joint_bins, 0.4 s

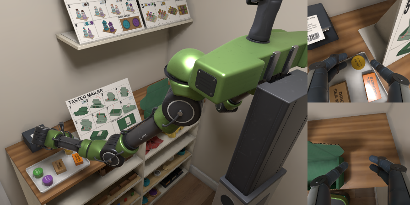R joints 27 29 78 53 -102 54, 691 -381 1013, 57 10 -82, 18 -98 0, 49, tips 0 -34 146, 12 33 147, -12 33 146. L joints 39 33 59 50 -110 27, 632 469 941, 55 -22 -81, -36 -93 0, 55, tips 0 37 145, 12 -35 146, -12 -35 146. Torso joints 702. Base. Camera -342 670 1845, 65 -51 -56, -58 -81 6

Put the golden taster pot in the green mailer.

128 128 128 128 128 128 101 128 128 128 128 128 128 128 128 128 127 147 73 112 140 88 111 128 128 128 128 128 128 128 128 128 128 128 128 128
